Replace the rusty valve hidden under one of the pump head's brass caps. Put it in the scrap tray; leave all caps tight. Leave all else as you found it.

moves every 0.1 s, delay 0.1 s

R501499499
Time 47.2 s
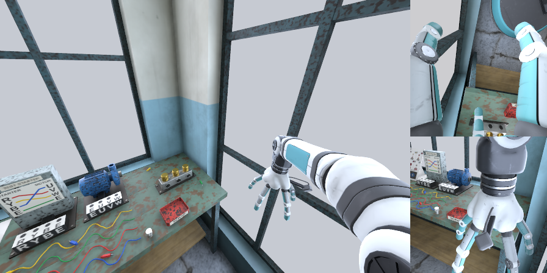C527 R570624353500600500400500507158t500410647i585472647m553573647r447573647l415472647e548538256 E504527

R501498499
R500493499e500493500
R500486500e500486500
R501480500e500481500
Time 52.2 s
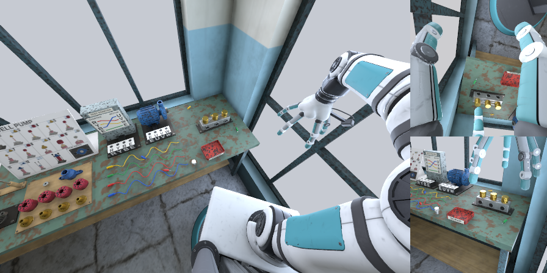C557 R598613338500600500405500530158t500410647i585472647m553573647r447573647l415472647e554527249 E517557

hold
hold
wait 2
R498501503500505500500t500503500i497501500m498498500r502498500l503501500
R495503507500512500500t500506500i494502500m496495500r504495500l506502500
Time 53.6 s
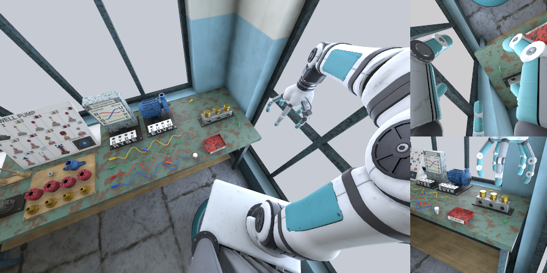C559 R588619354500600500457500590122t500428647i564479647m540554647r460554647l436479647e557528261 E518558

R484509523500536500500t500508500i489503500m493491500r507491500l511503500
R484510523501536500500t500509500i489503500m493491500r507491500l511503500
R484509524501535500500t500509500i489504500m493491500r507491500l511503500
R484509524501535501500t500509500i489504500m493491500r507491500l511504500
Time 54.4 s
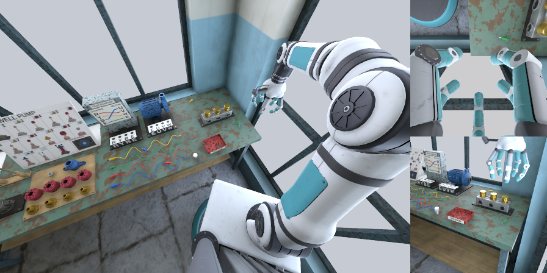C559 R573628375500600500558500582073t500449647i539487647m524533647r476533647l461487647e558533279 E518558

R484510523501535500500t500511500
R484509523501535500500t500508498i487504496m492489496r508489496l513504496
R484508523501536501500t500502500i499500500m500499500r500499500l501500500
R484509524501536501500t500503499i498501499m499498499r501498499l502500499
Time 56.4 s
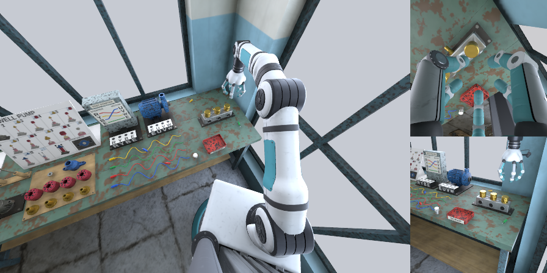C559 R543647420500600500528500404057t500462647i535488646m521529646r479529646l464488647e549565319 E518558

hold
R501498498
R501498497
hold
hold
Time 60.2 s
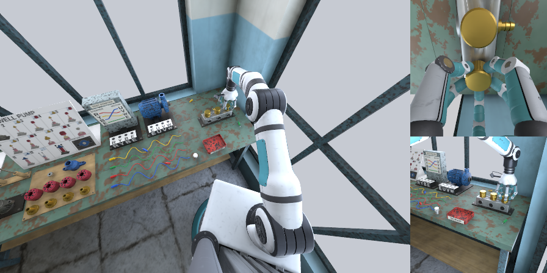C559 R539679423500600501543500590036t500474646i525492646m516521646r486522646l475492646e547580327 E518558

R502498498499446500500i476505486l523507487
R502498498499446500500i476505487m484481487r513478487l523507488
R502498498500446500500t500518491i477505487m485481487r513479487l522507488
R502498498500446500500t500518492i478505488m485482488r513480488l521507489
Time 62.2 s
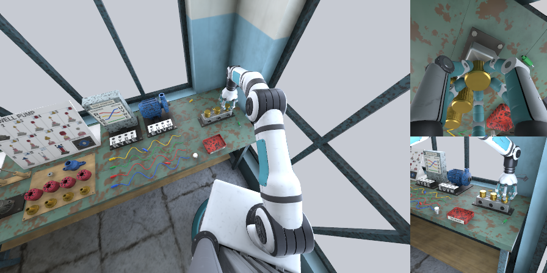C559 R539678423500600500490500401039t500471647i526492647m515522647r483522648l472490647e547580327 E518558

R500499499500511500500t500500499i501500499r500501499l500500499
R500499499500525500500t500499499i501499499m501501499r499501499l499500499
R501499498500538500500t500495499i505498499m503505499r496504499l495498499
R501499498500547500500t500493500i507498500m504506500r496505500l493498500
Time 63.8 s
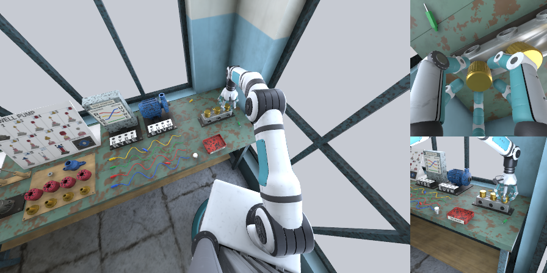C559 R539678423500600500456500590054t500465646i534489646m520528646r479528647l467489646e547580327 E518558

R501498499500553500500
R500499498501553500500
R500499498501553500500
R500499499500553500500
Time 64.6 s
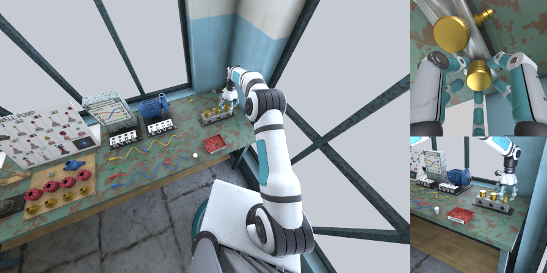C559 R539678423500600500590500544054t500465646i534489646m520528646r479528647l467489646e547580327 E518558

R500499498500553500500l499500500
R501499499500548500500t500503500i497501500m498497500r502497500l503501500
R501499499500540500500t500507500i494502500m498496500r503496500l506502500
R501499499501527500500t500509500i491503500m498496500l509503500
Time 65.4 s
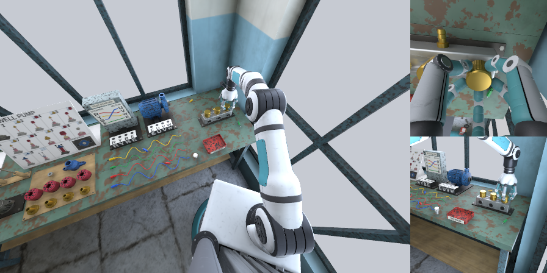C559 R539678423500600500590500456041t500470647i528491647m517523647r484522647l473492647e547580327 E518558

R501499499500491500500t500521490i473509484m485479485r515479485l526508485
R500499499500477500500t500530482i461513471m477469473r523469472l538512472
R501498499500463500500t500530481i461512470m477468472r524469471l538512471
R501497498500453500500t500529482i461511471m478469473r523470472
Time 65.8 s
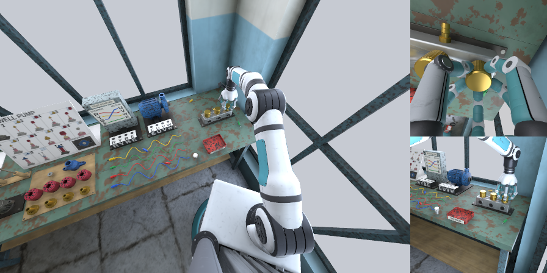C559 R539679423500600500597500477036t500474645i526493645m515521645r484520645l476492645e547580327 E518558

R501497498501449500500t500529482i461511471m478468472r524469472l538512471
R501497498501447500500
R500497498500447500500
R500497498500447500500
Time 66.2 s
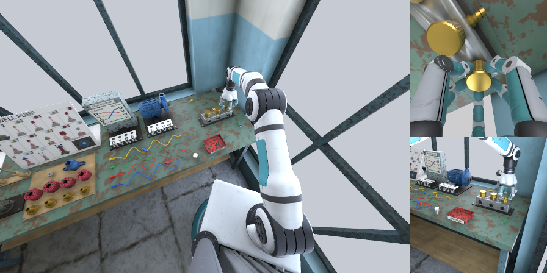C559 R539679423500600500586500550035t500474645i526493645m515521645r485520645l476493645e547580327 E518558

R500497498500447500500
R500497498500447500500
R500497498500446500500
R500497498500446500500
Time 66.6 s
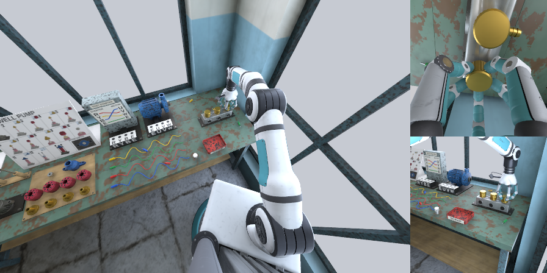C559 R539679423500600500526500597035t500474645i526493645m515521645r485520645l476493645e547580327 E518558

R500497498500447500500
R500497498500447500500
R500497498500447500500
R501497497500447500500
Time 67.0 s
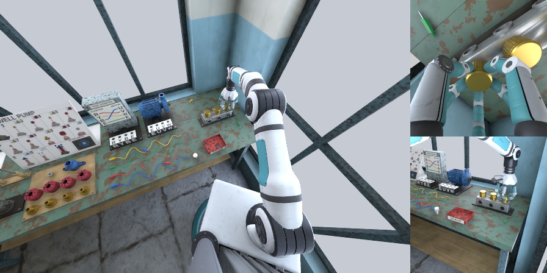C559 R539679423500600500449500586035t500474645i525493645m515521645r485520645l476493645e547580327 E518558

R501497497500447500500r525470472
R501497497500447500500
R501497497500447500500
R501497497500447500500
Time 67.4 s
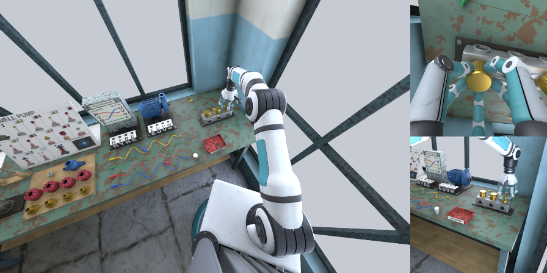C559 R539678423500600500403500526036t500474645i525493645m515522645r485520645l476493645e547580327 E518558

R501497497500447500500
R501497497500447500500
R501497497500446500500
R501497497500446500500
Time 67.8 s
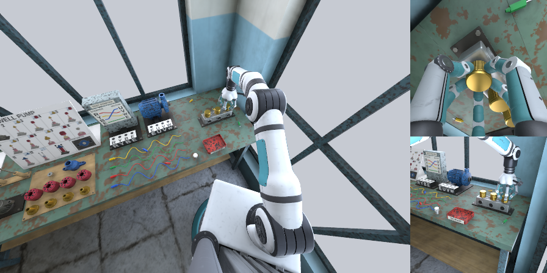C559 R539678423500600500414500450035t500474645i525493645m515521645r485520645l476493645e547580327 E518558

R501497497500447500500
R501497498500451500500
R502497498500458500500
R502497498500471500500t500516492i478506488m488481488r514483488l521507488
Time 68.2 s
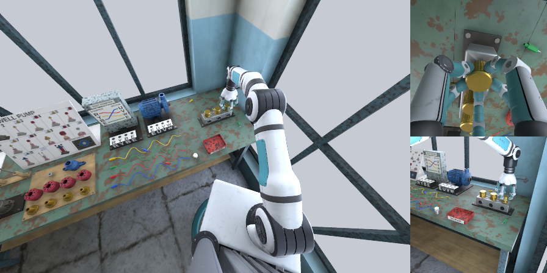C559 R539678423500600500471500404035t500474645i525493645m515521645r485520645l476493645e547580327 E518558

R502497498500486500500t500499500i499500500m500499500r500499500l501500500
Ri501500500m500501500r500501500l499500500
hold
R501498498500509500500t500500499m500500499r501500499
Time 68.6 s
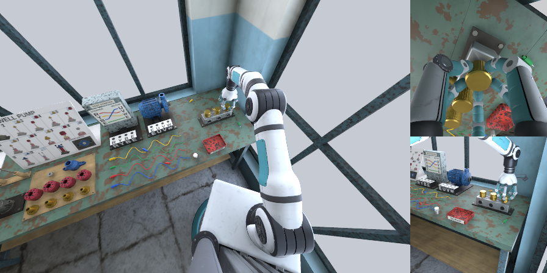C559 R539678423500600500490500401040t500471646i527492646m516523646r483522646l473492646e547580327 E518558

R501498498500523500500i500500499m501500499r501500499l501500499
R501498498500536500500t500496500i504499500m503504500r498504500l497499500
R501499499500545500500t500494500i506498500m504505501r496506500l495497500
R501499499500551500500t500494501i505498501r496506501l494496500
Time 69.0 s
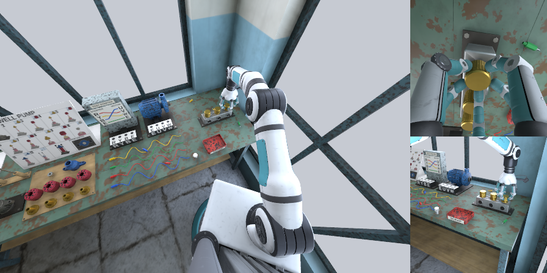C559 R539678423500600500453500412044t500469646i529491646m517525645r483524646l471492646e547580327 E518558

R500499499500553500500t500497501r498503501l496497500
R500499499500553500500t500500501
R500499499500553500500
R501499499500553500500
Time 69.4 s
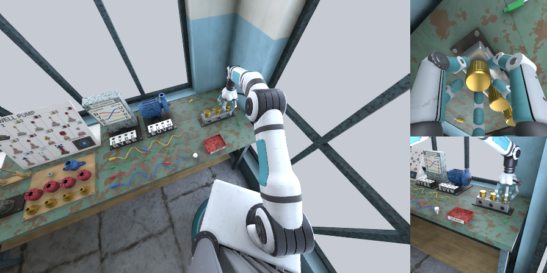C559 R539678423500600500405500470053t500465647i533490646m520528646r480528647l466489646e547580327 E518558

R501499499500553500500m501501501l501501501
R501499498500553500500
R500499498500553500500
R500498499500553500500
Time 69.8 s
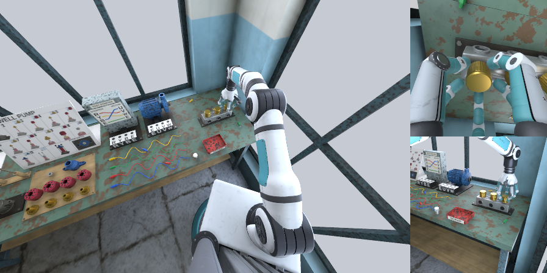C559 R539678423500600500411500546053t500465647i533490646m520529647r480528647l467489647e547580327 E518558

R500498499500552500500
R501499499500552500500
R501499499500553500500
R501499499500553500500
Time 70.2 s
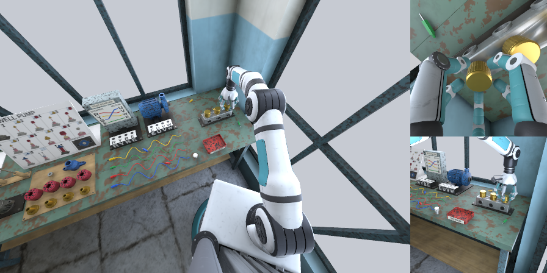C559 R539678423500600500469500595054t500465647i533490646m520529647r480528647l467490647e547580327 E518558

R500499498501553500500
R500499498501553500500
R501498499500553501500
R501499499500553501500
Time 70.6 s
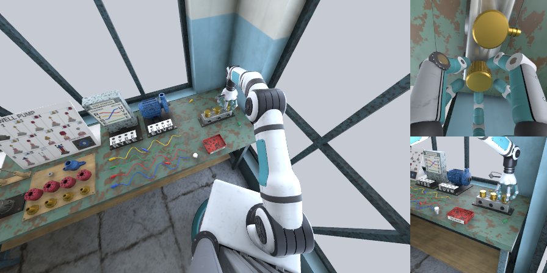C559 R539678423500600500546500589054t500465647i533490646m520529647r480528647l467490647e547580327 E518558

R501499499500553500500
R500498499500553500500
R500499499500553500500
R501499498500553500500
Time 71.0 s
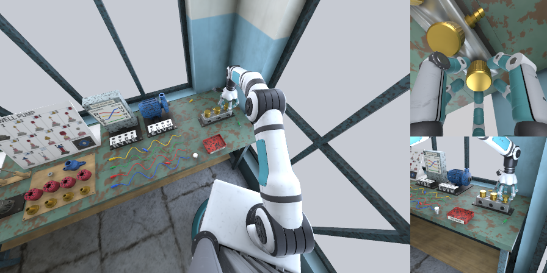C559 R539678423500600500595500531054t500465647i533490646m520529647r480528647l467490647e547580327 E518558

R501499498500552500500
R501498499501553500500
R500499499500550500500t500503500i498500500m498497500r502498500l504501500
R500499499500543500500t500506500i495501500m497495500r503496500l506502500
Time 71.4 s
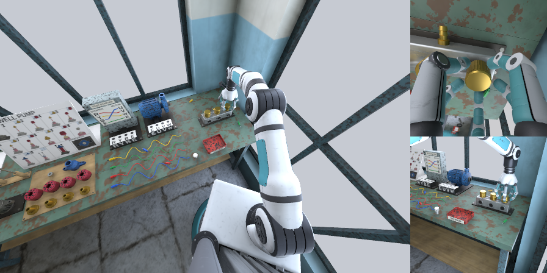C559 R539678423500600500589500455053t500465647i533490646m520529647r480528647l467490647e547580327 E518558

R501499499500532500500m497495500r503496500
R501498498500516500500t500506500i495501500m497495500r503496500l506502500
R501498498500505500500i495501500m497496500r503496500
Rt500504498i496502498m496495497r503496498l506502497
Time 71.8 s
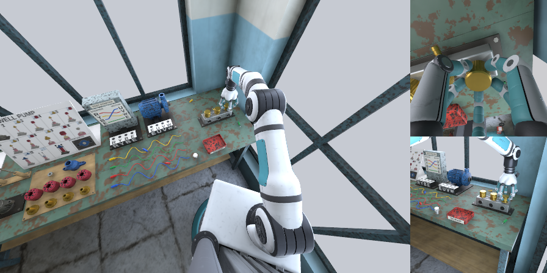C559 R539678423500600500566500425042t500471647i528491647m517523647r483524647l473491648e547580327 E518558

R501499499t500516492i480507490m487483489r512483490l522507488
Rt500525486i469510480m481473479r518474480l533510478
R501498499501494500500t500523487i471509482m482475481r517476482l531509480
R501498499501481500500t500524487i470509481m482474481r517476482l532510479
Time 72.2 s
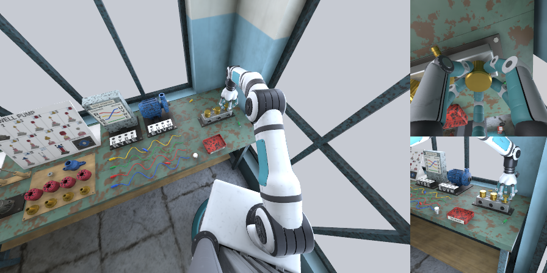C559 R539678423500600500566500425036t500473646i525492645m515521646r485521645l475492646e547580327 E518558

R501497499500468500500t500524486i470509480m481474480r518475481l533510478
R501497499500456500500t500525485i469509479m481473479r519474480l534510477
R500497498500450500500
R500497498500448500500i468509479m481472478r519473479l535511476
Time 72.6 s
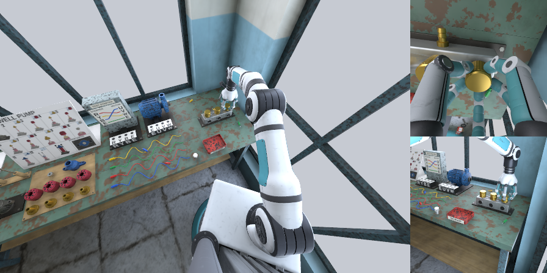C559 R539678423500600500595500468036t500473646i525492645m515521645r485521645l475492646e547580327 E518558

R501497498500447500500t500526484i467509477m480471477r519473478l535511475
R501497498500446500500
R501497498500447500500
R501497498500447500500
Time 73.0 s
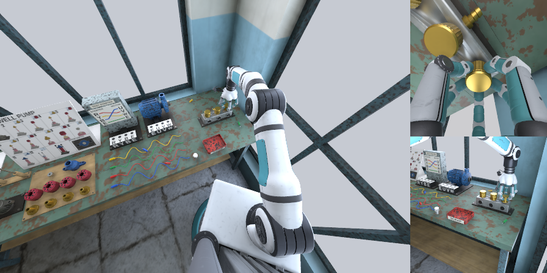C559 R539678423500600500590500545036t500474646i525492645m515521645r486521645l475493646e547580327 E518558

R501497498500447500500t500527484i466510476m479470476r519471477l536510474
R501497498500447500500
R501497498500447500500
R501497498500447500500
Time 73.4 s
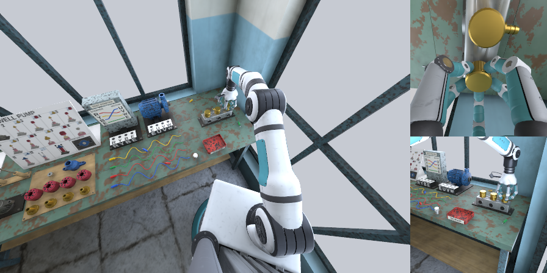C559 R539678423500600500532500595036t500474646i525492645m515521646r485521645l475493646e547580327 E518558

R501497498500447500500
R501497498500447500500
R501497498500447500500
R501497498500447500500
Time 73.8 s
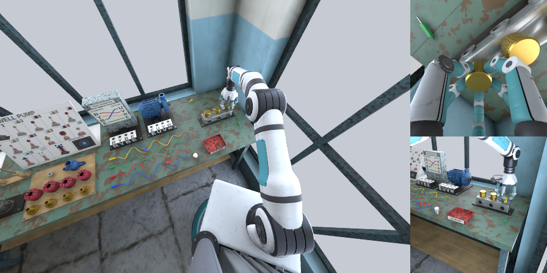C559 R539678423500600500456500590036t500474646i525493645m515521645r485521645l475493646e547580327 E518558

R501497498500447500500t500526485i466508477m479471477r519472478
R501497498500447500500
R501497498500447500500
R501497498500447500500
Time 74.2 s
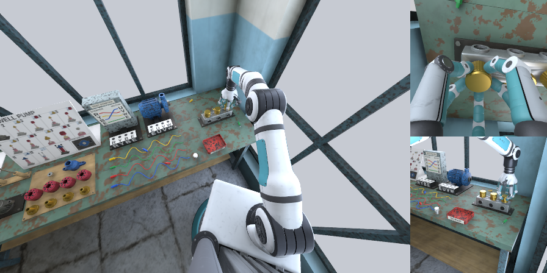C559 R539678423500600500405500533036t500474646i525492645m515521645r485521645l475493646e547580327 E518558

R501497498500447500500
R501497498500447500500
R501497498500447500500
R501497498500447500500
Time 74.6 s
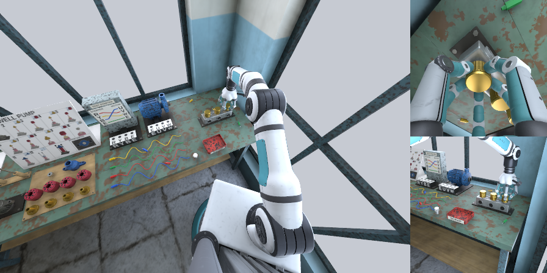C559 R539678423500600500410500456036t500474646i525492645m515521645r485521645l475492646e547580327 E518558

R501497498501447500500
R501497498501449500500
R501497498500455500500
R501497499500465500500t500519490i475506485m485478485r514480486l527508484
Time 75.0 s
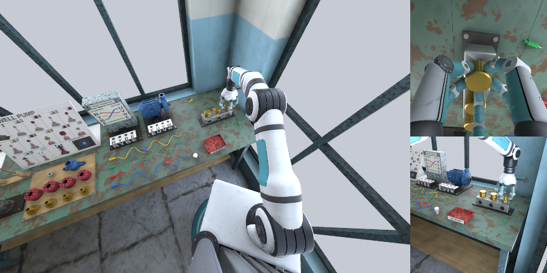C559 R539678423500600500465500406036t500474646i525492645m515521645r485521645l475492646e547580327 E518558

R501497499500480500500t500506498i492502497m495493497r505494497l509503497
R501497499500492500500t500499500i500500501m500500501r500500501l500500501
Ri501500500m500501500r500501500l500500499
R501498498500504500500t500500499m500500499r500500499l500500499
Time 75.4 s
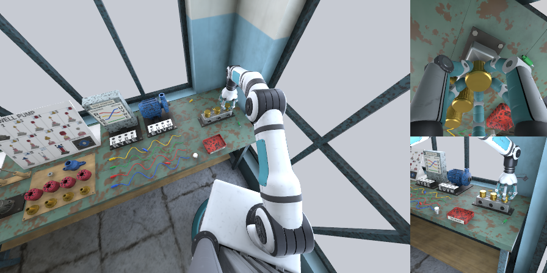C559 R539678423500600500490500400039t500472647i527492646m516522647r484522646l473492647e547580327 E518558

R501499498500517500500t500500499i500500499m500500499r500500499l500500499
R501498499500530500500t500497499i502499499m502502499r499502499l498499499
R501499499500542500500t500494500i506498500m504505500r496504500l494497499
R501499499500550500500i506498500r495506500l494497499
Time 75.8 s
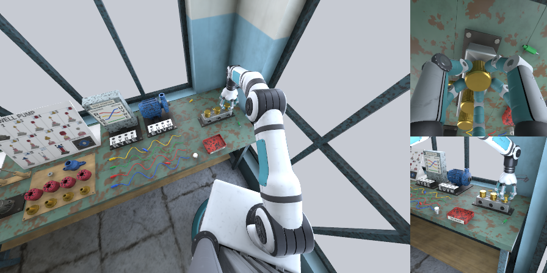C559 R539678423500600500460500408043t500469646i528491645m517524646r483524645l471491646e547580327 E518558

R500499498500553500500t500497501i504498501r497504501l496498501
R500499498500553500500
R500499499500554500500
R501499499500554500500
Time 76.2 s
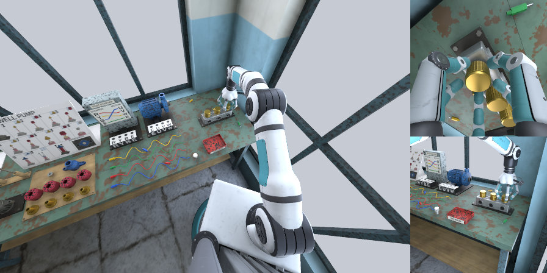C559 R539678423500600500407500463053t500465647i533489646m520528646r479529646l466489647e547580327 E518558

R501499499500554500500
R501499499500554500500
R500499499500554500500
R500499498500554500500
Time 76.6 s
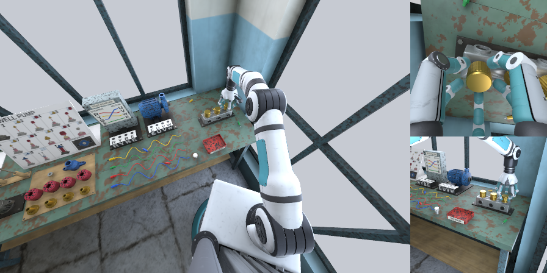C559 R539678423500600500409500541053t500465647i533489646m520528646r480529646l466489647e547580327 E518558

R500499498500554500500
R501498499500552500500t500502500i499501500m500499500r501499500l503501499
R501499499500544500500t500505500i495502500m498497500r503496500l506502499
R501499499500534500500t500505500i496501500r505493500l505502500
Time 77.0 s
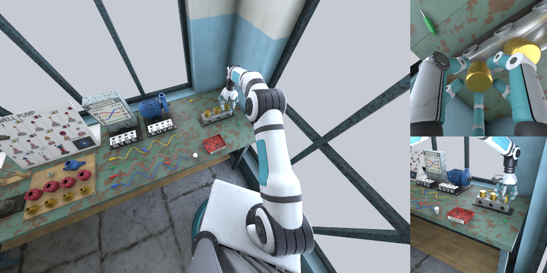C559 R539678423500600500463500593052t500466647i533489646m520527646r480528646l468489647e547580327 E518558

R500499499500519500500t500505500i496501500m498497500r502496500l504502500
Rt500505500i496501500m498497500r502496500l504502500
Ri496501500m498497500r502497500l504501500
Rt500500499i496501500m498497500
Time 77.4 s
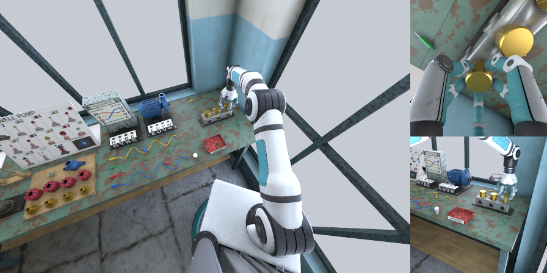C559 R539678423500600500486500599041t500472647i528491646m517524646r483523647l473492647e547580327 E518558

R501499498500497500500t500502499i499501499m500499500r501499499l502500499
R501499498500485500500t500514493i483506491m490486492r511485491l518506491
R501498499500471500500t500524488i470510481m482475482r519474481l530510481
R500498499500458501500t500527484i464510476m479470476r522470475l535512475
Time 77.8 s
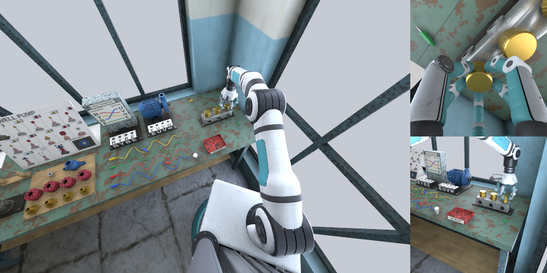C559 R539678423500600500471500596038t500474646i526492646m516523646r484522646l475492646e547580327 E518558

R500497499500450501500i466510477
R500497499501447500500t500525485i467509478m480472478r522471476l533512477
R500496499501446500500t500524486i468509479m481472478r521472477l532511478
R500496499500446500500m481472479
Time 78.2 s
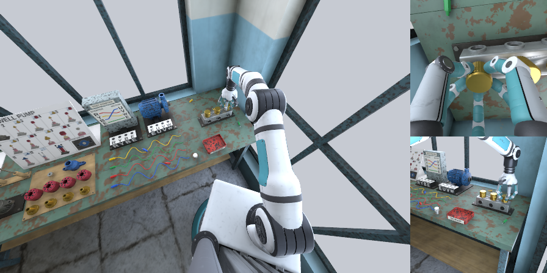C559 R539678423500600500415500553036t500475645i525492645m515522645r484521646l476492646e547580327 E518558

R500496498500446500500
R500496498500446500500
R500496498500446500500
R500496498500446500500m481473479r521473478l531512478
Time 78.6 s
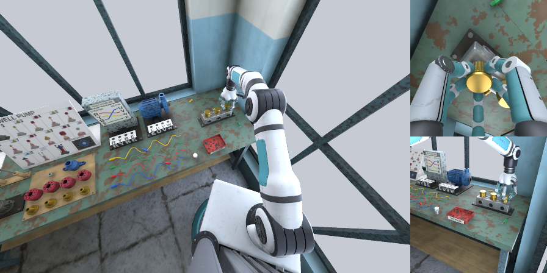C559 R539678423500600500403500476036t500475646i525492645m516522645r484521646l476492646e547580327 E518558

R501496498500446500500
R501495498500446500500
R501495498500448500500
R501495498500455500500
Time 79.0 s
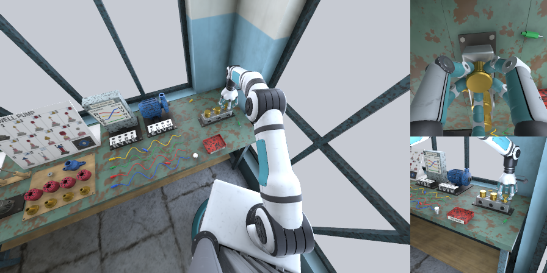C559 R539678423500600500449500414036t500475646i525492645m516522645r484521646l476492646e547580327 E518558

R501494497500465500500
R501492498500481500500
R500487499
R500479499
